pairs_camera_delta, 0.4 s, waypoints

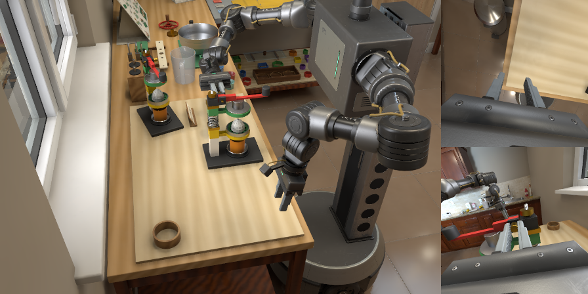R -3 -185 1453, 19 58 -79, -98 13 -13, 14. L 174 154 1201, -16 78 60, -16 -62 77, 42. Base. Camera 1046, -2 -77 -63

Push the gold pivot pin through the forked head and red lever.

R: position x=+1 y=+0 z=+0 grip=+16 | L: position x=+0 y=-1 z=+0 | base forward=+0 left=+0 turn_left=+0.0
